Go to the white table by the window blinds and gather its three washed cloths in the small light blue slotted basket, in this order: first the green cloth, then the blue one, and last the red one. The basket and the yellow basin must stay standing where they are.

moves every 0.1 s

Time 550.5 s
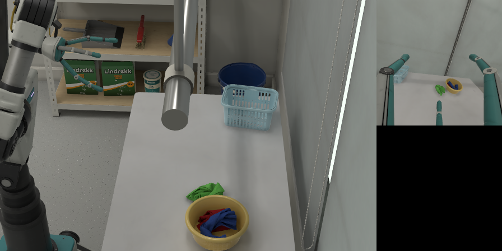C537 R435762680595515474470528409175t500404700i583548700m417548700e398694638

R499499500
R503503498500500501500t500506500i495497500m505497500
R509508495501500503500t500512500i490494500m510494500
R518516490503499506500t500512500i490494500m510494500
R527523486505499509500t500511500i491495500m509495500
R535529481506499512500t500511500i490495500m510495500
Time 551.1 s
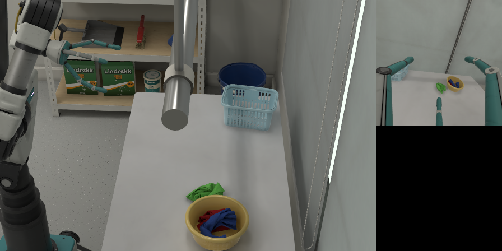C537 R440767677595521475470529409152t500418700i572541700m428541700e403695634

R540532478506499513500t500511500i490495500m510495500
R542534477506498514500t500511500i491495500m509495500
R542535477507498514500t500511500i491494500m509494500
R542536477507498514500t500511500i491494500m509494500
R543537477507498514500t500511500i490494500m510494500
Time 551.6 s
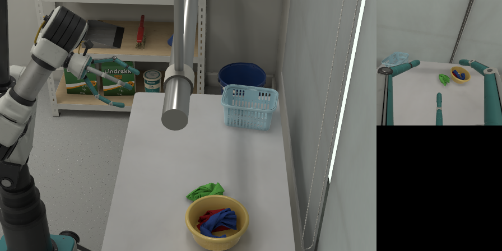C537 R457782668590540480466532412116t500436700i556532700m444532700e420700617

R543537477506498514500t500511500i490494500m510495500
R543537476506498515500t500511500i490494500m510494500
R543536476506498515500t500511500i490494500m510494500
R543536477507498514500t500512500i490494500m510494500e528531439
R543536477507498514500t500512500i490494500m510494500e523532440
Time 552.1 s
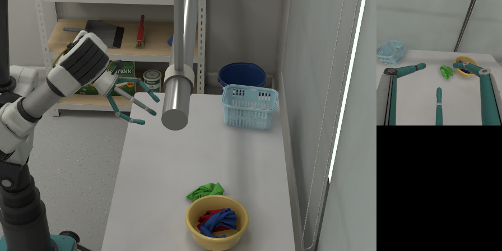C537 R474798658580558487462533414080t500455700i541523700m459523700e435711594

R544536477507499514500t500511500i489494500m510494500
R544536477507498514500t500505499i493497499m506496499
R544537477507498514500t500515497i481490496m519489496
R544538478507498514500t500501500i499499500m502499500
R544538478507498514500t500509499i490494498m510494498
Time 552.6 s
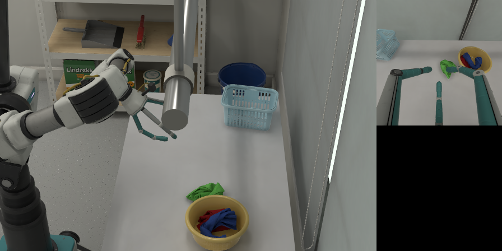C537 R489812650569572494457533416043t500471698i523514698m476513698e441726571

R543539479507498514500t500493502i508504502m493505502e507541459
R542541479507498514500t500496501m495503501e506542463
R540541480506498513500
R538542482506498513500
R532539486506499511500
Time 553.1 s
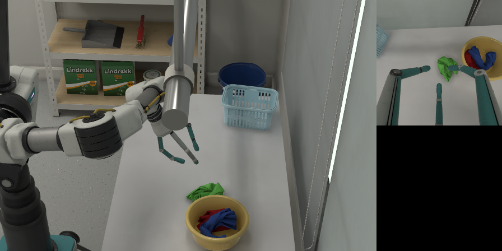C537 R506831641552586504452532418056t500466700i530517699m470517699e444742557

R524534491505499509500
R514523495504499506500
R506512499
R502504501501500501500
R500500502
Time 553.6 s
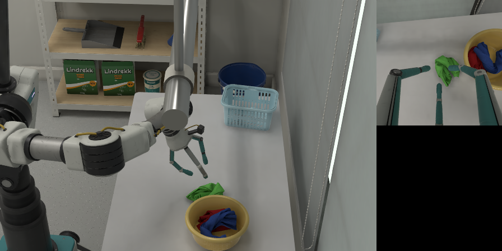C537 R512841638544589509450532419056t500466700i530517699m470517699e445751554

hold
hold
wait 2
R498498502
hold
hold
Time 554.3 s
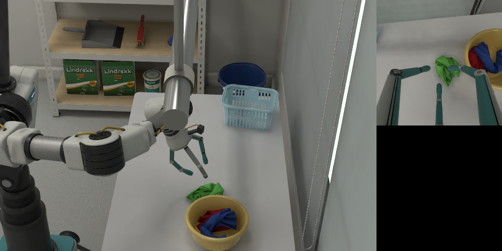C537 R512841638544589509450532420056t500466700i530517699m470517699e445751554

hold
R499500501t500501500i499500500m501500500
R500508501t500504499i496498499m504498499
R500519500t500508498i491495498m509495498
R503534500499500499500t500501500i499500500m501500500
R504543500t500497501m497501501e508521505
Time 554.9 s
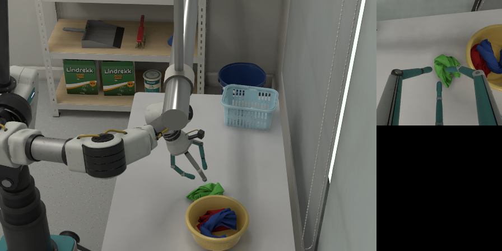C537 R513848638544589508450532419045t500470699i525515699m475515699e446754555

R505542501e508521506
R505537501t500503500i498498500m502499500e507520506
R505529502t500505500m504498500e506518505
R504524502t500505500i496497500e505516505
R503516502t500505500i496498500m504498500e503512502
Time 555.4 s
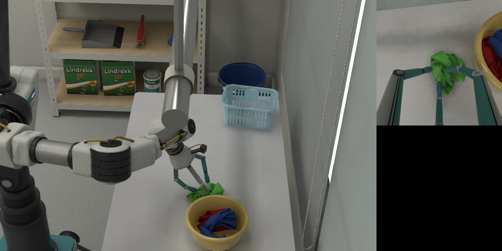C537 R515862638545589508450532419042t500473700i524514699m476514699e449761558

R501510501t500505500i496498500m504498500e502508502
R500506501t500505500i496498500m504498500
R500504501t500505500i496498501m503498501
R500504501t500505500m503498501
R500504500t500505500i496498500m502499501
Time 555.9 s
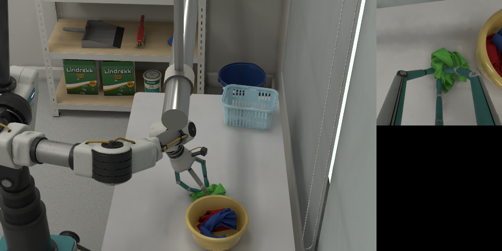C537 R515864639545589508450532419027t500480700i519511700m484509699e450763559

R500505500t500505500i495497500m503499501
R499505500t500505500i495497500m502499501
R499505501t500505500i495497500m502499501
R499505501t500506500i494497500m502500502
Rt500506500m501500502
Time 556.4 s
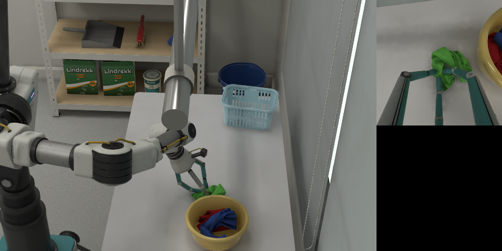C537 R516865639545589508451532419012t500487700i513507701m492504698e450763559

Rt500506499i494497499m501500502
Rt500507499i493496499m502500502
Rt500504499i492496499
Rt500502499i497499499m503499501
Rt500509497i489495496m505498499
Rt500520493i476487489m518491492
R499502500t500530487i463481481m530484484
R499498500t500532485i461479478m533482481
R499491500
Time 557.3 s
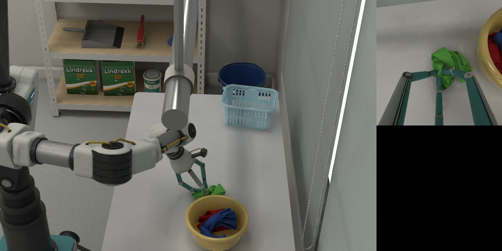C537 R516865639545589508451532419005t500491700i510504700m495503698e450764559

R499479501
R499466501
R499450501
R499439501501500500500e489471490
R499432501e488468491
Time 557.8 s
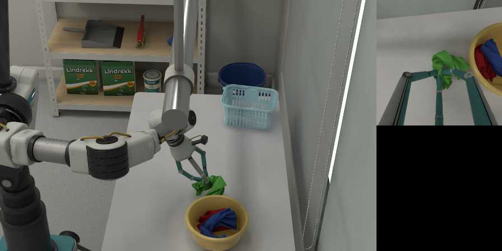C537 R516849638545589508450533419004t500491700i510504700m495503698e448757557

R499428502501499500500e486468489
R500428501501499499500e487470493
R503427502
R509428503501500499500
R516430506
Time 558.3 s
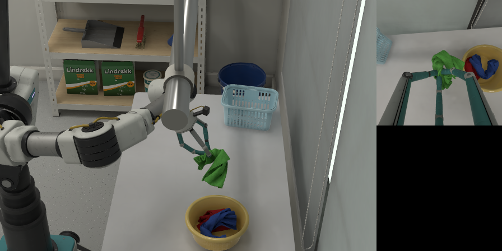C537 R517823639546588510451534420004t500491700i510504700m495503698e443744554

R525435508501500500500
R532441510
R533451510
R530463508501499499500
R520477506
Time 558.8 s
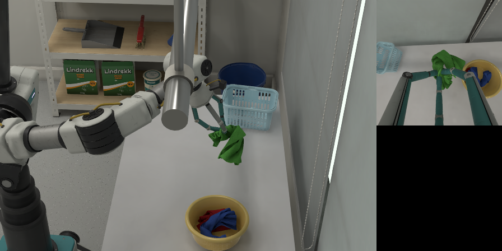C537 R528801641545589511451535420004t500491700i510504700m495503698e444739561

hold
R503495502
hold
hold
hold
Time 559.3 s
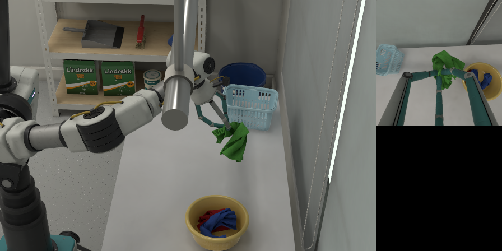C537 R531798642546588512452536420004t500491700i510504699m495503698e445739562

hold
hold
hold
hold
hold
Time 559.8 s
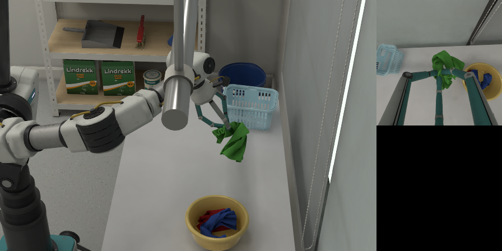C537 R531798642546588512452536420004t500491700i510504699m495503698e445739562

hold
hold
hold
hold
hold
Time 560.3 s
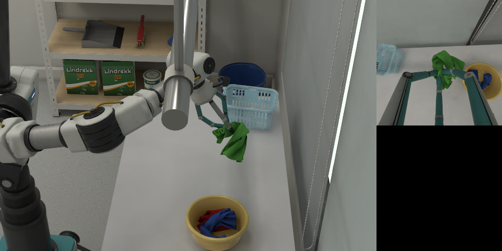C537 R531798642546588512452536420004t500491700i510504699m495503698e445739562

hold
hold
B501503501
B504511504
B507523508
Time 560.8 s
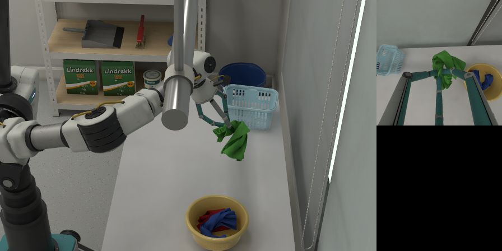C537 R532798644546588513453536420004t500491700i510504699m495503698e446739565

B511535511
B514546514
B516554517
B517559519
B519561521
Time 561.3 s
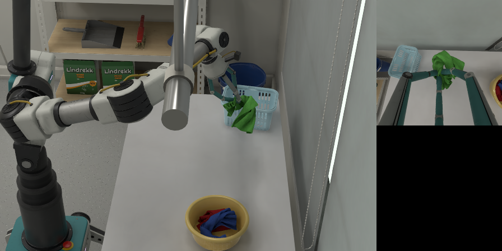C537 R542798678545588514457536417004t500491700i510504699m495503698e461738595

B520562522
B519562521
B518559520
B516554518
B514546516
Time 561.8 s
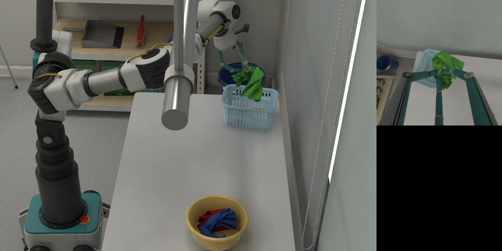C537 R553798723544588517463535414004t500491700i510504699m495503698e478738632

B512537512
B509526509
B505515505
hold
hold
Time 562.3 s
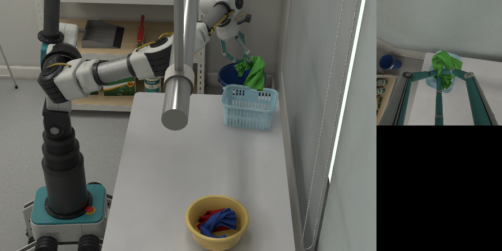C537 R556798740544588519466535413004t500491700i510504699m495502698e483739646

hold
hold
R499499503500500500500
hold
hold
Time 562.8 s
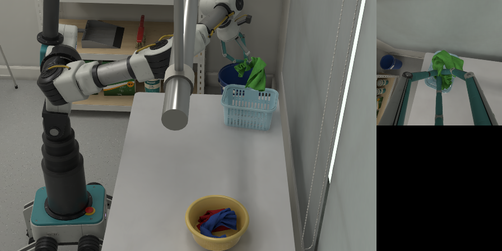C537 R556798739544588519466536413004t500491700i510504699m495502698e484739646

hold
hold
hold
hold
hold
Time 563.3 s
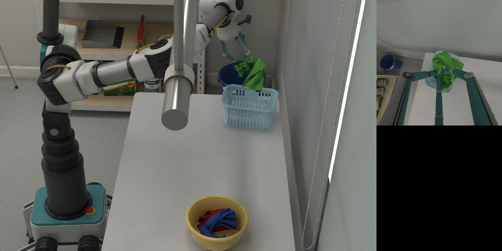C537 R556798739544588519466536413004t500491700i510504699m495502697e484739647

hold
hold
hold
hold
hold
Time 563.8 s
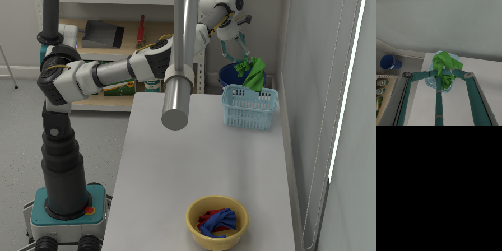C537 R556798739544588519466536413004t500491700i510504699m495502697e484739647

hold
hold
hold
hold
hold
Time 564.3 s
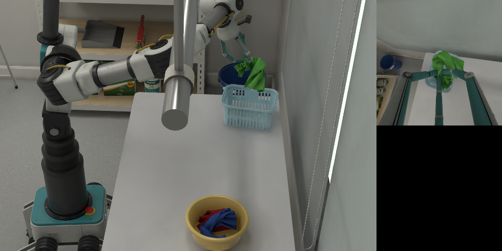C537 R556798739544588519466536413004t500491700i510504699m495502697e484739647

hold
hold
hold
hold
hold
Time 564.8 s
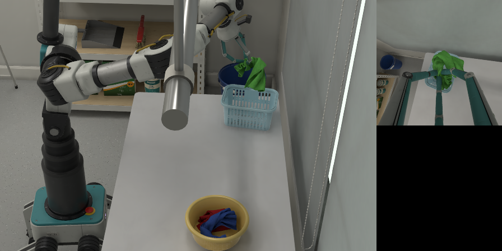C537 R556798739544588519466536413004t500491700i510504699m495502697e484739647

hold
hold
hold
hold
hold
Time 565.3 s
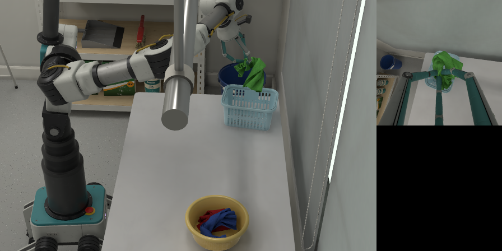C537 R556798739544588519466536413004t500491700i510504699m495502697e484739647

hold
hold
hold
hold
hold
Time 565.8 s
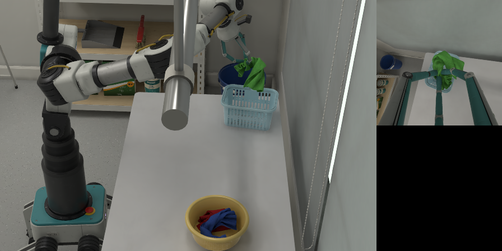C537 R556798739544588519466536413004t500491700i510504699m495502697e484739647

hold
hold
hold
hold
hold
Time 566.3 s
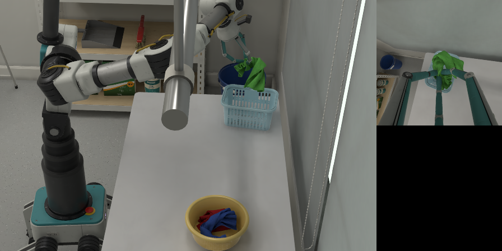C537 R556798739544588519466536413004t500491700i510504699m495502697e484739647

hold
hold
hold
hold
hold
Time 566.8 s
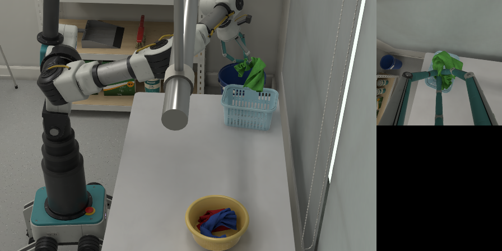C537 R556798739544588519466536413004t500491700i510504699m495502697e484739647

hold
hold
hold
R506499507501504500500
R515501514503508501500
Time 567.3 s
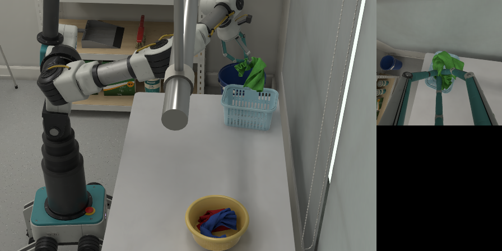C537 R557798739544588519465536414004t500491700i510504699m495502697e484739647

R525506523505513502500
R530513527506517502500
R529525526507519502500
R523535521507521501500
R514545513508521502500
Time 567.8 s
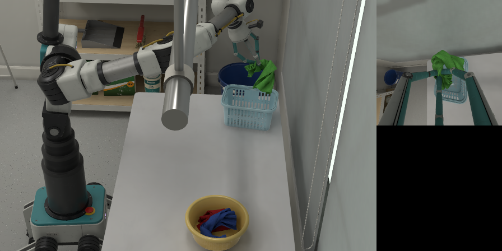C537 R568805748545588516446541427004t500491700i510504699m495503697e488743661

R506550507508521502500
R501553503508521502500
R499554502508521502500
R498555502507522502500
R498555502507521502500
